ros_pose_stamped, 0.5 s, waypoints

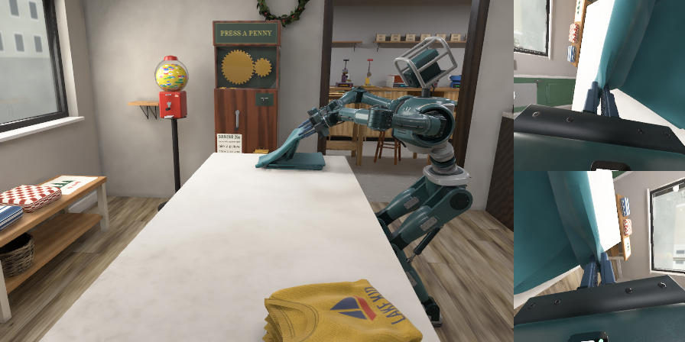R 609 -104 962, 82 19 -53, 54 4 84, 7. L 601 114 963, 84 -9 -53, -54 -3 -84, 8. Base. Camera 572 1932 1296, 13 -95 -27, -99 -13 0
right_pose: {position: {x: 0.6091, y: -0.1039, z: 0.9621}, orientation: {x: 0.574, y: 0.662, z: 0.392, w: 0.283}}
right_gripper: {position: 0.0071}
left_pose: {position: {x: 0.6008, y: 0.1137, z: 0.9627}, orientation: {x: -0.612, y: 0.626, z: -0.373, w: 0.306}}
left_gripper: {position: 0.0076}
base: {forward: 0.0000, left: 0.0000, turn_left: 0.000}

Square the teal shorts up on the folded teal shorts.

right_pose: {position: {x: 0.5426, y: -0.1073, z: 0.8952}, orientation: {x: 0.575, y: 0.661, z: 0.392, w: 0.281}}
right_gripper: {position: 0.0043}
left_pose: {position: {x: 0.5347, y: 0.1115, z: 0.8961}, orientation: {x: -0.612, y: 0.626, z: -0.373, w: 0.307}}
left_gripper: {position: 0.0075}
base: {forward: 0.0001, left: 0.0000, turn_left: 0.000}
